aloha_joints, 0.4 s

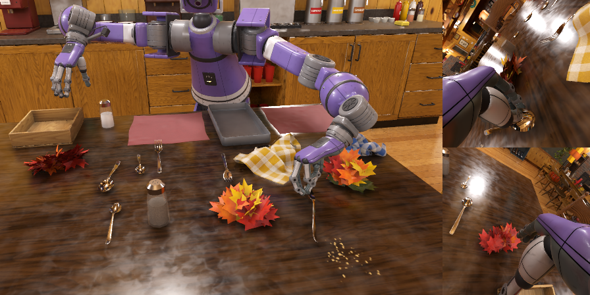R joints 131 79 -79 123 74 -77 46, 497 -297 950, 0 0 -100, 100 0 0, 96, tips 15 -12 123, 21 106 124, 4 106 125, -13 107 122. L joints 105 53 -66 39 122 -66 -93, 650 432 792, 28 -1 -96, -48 87 -15, 0, tips 14 -45 122, 24 -55 125, 6 -61 124, -10 -42 56. Torso joints 292. Base. Camera 1397 418 1258, -87 -24 -44, -26 97 0
[1.829, 0.922, -1.160, 0.673, 2.132, -1.156, -1.623, 0.00, 0.014, -0.045, 0.122, 0.024, -0.055, 0.125, 0.006, -0.061, 0.124, -0.010, -0.042, 0.056, 2.288, 1.372, -1.386, 2.151, 1.290, -1.343, 0.800, 1.00, 0.015, -0.012, 0.123, 0.021, 0.106, 0.124, 0.004, 0.106, 0.125, -0.013, 0.107, 0.122, 0.292, 0.000, 0.000, 0.000]

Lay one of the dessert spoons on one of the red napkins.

[1.845, 0.926, -1.159, 0.680, 2.121, -1.167, -1.607, 0.00, 0.016, -0.051, 0.120, 0.022, -0.050, 0.123, 0.006, -0.059, 0.124, -0.010, -0.042, 0.056, 2.288, 1.372, -1.386, 2.150, 1.290, -1.342, 0.800, 1.00, 0.015, -0.012, 0.123, 0.021, 0.106, 0.124, 0.004, 0.106, 0.125, -0.013, 0.107, 0.122, 0.292, 0.000, 0.000, 0.000]
